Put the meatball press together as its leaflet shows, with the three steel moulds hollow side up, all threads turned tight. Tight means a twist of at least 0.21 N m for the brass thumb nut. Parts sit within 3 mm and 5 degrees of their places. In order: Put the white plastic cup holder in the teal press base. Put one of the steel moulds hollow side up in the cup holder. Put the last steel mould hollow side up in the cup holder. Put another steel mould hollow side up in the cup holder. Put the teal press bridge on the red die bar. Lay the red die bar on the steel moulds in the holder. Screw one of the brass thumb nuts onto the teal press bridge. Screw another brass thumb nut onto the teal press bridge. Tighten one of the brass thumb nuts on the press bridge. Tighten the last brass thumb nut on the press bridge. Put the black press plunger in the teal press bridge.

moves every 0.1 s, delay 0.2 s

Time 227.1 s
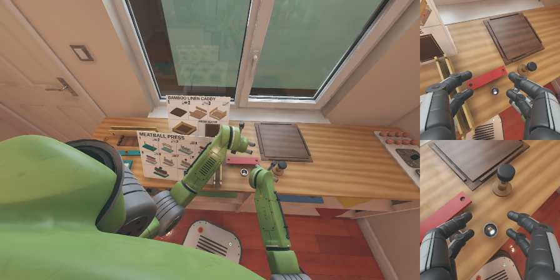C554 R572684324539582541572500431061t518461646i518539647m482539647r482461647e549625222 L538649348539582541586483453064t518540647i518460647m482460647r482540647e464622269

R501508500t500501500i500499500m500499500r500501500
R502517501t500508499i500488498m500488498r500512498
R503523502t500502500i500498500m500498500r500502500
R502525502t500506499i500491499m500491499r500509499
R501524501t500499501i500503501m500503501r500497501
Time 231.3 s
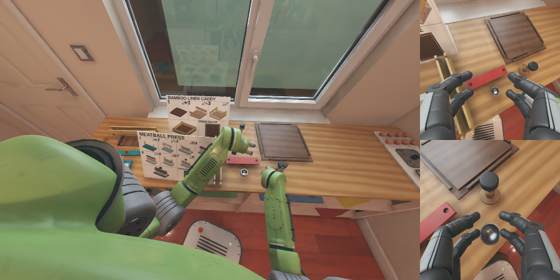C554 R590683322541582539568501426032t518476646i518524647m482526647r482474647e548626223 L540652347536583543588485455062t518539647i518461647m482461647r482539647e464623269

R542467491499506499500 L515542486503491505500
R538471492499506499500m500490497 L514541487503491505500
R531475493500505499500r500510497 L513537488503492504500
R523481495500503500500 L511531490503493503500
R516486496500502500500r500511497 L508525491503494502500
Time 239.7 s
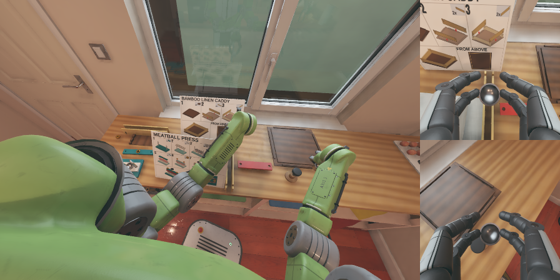C554 R639662330548582531555500416032t518476646i518524647m482525647r482475647e565621247 L532647372506582557600500490032t518524647i518476646m482474647r482526647e477618283

Lm500516496r500484495 B500503503
B500511507
Lm500517495 B500523514
Lr500483495 B499536522
Lm500518495 B499547529
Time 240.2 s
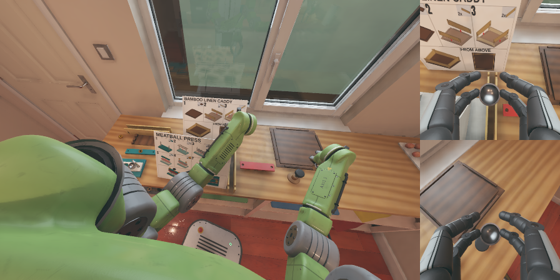C554 R637662330547582532555501416032t518476646i518524647m482525647r482475647e563621248 L530647373505582557600501490032t518524647i518476646m482474647r482525647e476618284

Rm500476491 B498556533
Rr500524491 B498561536
Lm500519494 B498564538
Rr500525491 B498564539
Rm500475491 B498560537
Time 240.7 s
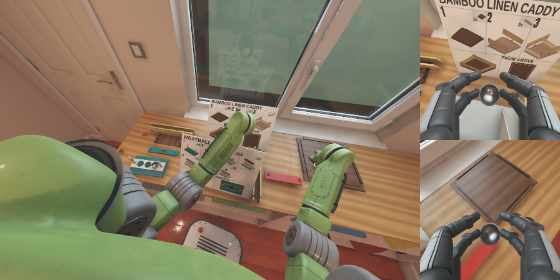C554 R639661330548582531555500416032t518476646i518524647m482525647r482475647e568621245 L532647372506582557600500490032t518524647i518476646m482474647r482525647e482618281

Lm500519494r500482494 B498554534
B499547529
Lm500520494 B499537523
B500525515
B500512507
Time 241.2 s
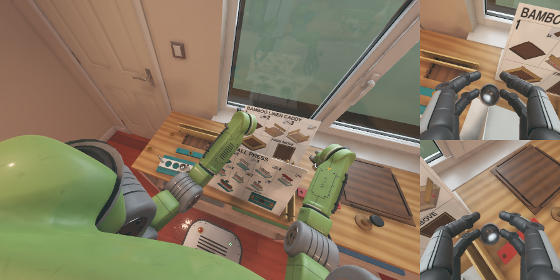C554 R639661329548582531555499416032t518476646i518524647m482525647r482475647e566621247 L533647372506582557600499490032t518524647i518476646m482474647r482525647e479618282

hold
Lm500521493r500481494
Rr500526491
hold
hold
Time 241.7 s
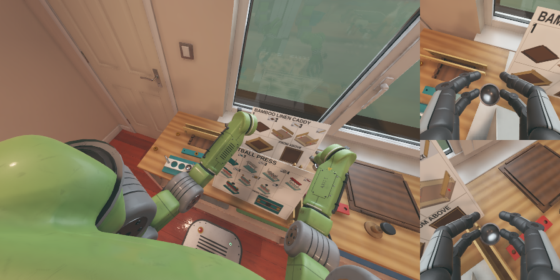C554 R638662330548582531555500416032t518476646i518524647m482525647r482475647e563621248 L532647372505582557600500490032t518524647i518476646m482474647r482525647e476618283

Lm500522493
Rr500526490
Lr500480494
Rm500474490
Lm500522492
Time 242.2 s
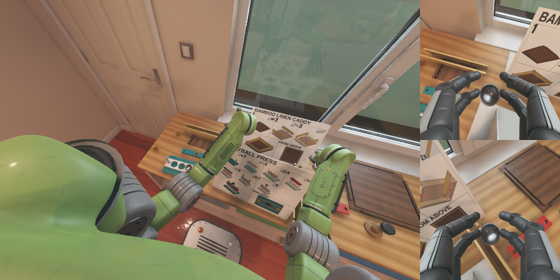C554 R639661330548582531555500416032t518476646i518524647m482525647r482475647e565621247 L532647372506582557600500490032t518524647i518476646m482474647r482525647e478618283

hold
Lm500523492
Lr500479493
hold
Rr500527490
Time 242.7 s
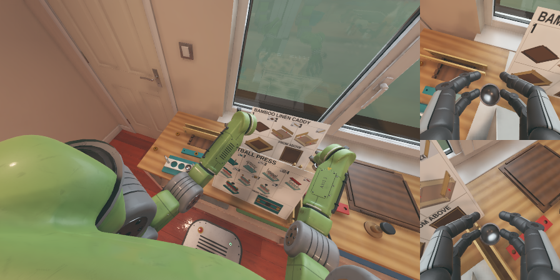C554 R639662330548582531555500416032t518476646i518524647m482525647r482475647e564621248 L532647372506582557600500490032t518524647i518476646m482475646r482526647e477618283

L499499499
L496495498505498499500r500478492
L491489496511496499500
L482485493514493498500
Rm500473490 L473483490515490498500m500523492r500477492
L461487488509487498500
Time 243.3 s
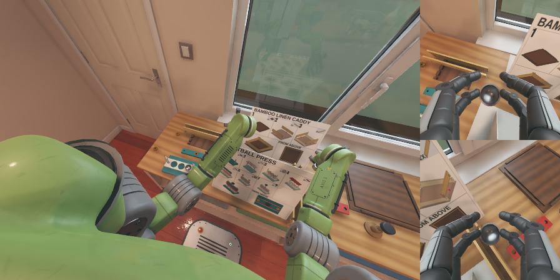C554 R639662330548582531555500416032t518476646i518524647m482525647r482475647e564621247 L528644371504574567600499496032t518524647i518476646m482475646r482526647e473621278

L451492486502484499500
Rr500527489 L444497486497483499500
L443500486495482500500m500524492
L443500486495482500500
L443499485496482501500r500476492
